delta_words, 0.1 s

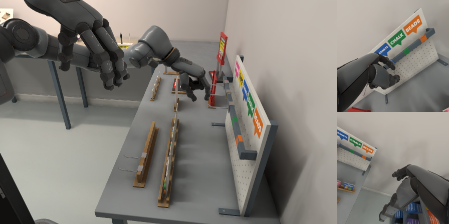R -132 152 380, 0 100 0, 92 0 -39, 96, tips 17 -13 122, 29 106 123, 6 107 125, -18 107 121. L 92 363 683, 18 98 -3, -98 18 12, 0, tips 27 -45 122, 27 -85 125, 6 -35 77, -12 -33 68. Base. Camera 638, 1 53 85, 100 -1 0

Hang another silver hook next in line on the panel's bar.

R right 0 tipaway 0t500500500 L left 46 down 20 near 7 tipleft 1t500500499i500500500m500499500r500499501 B500500500
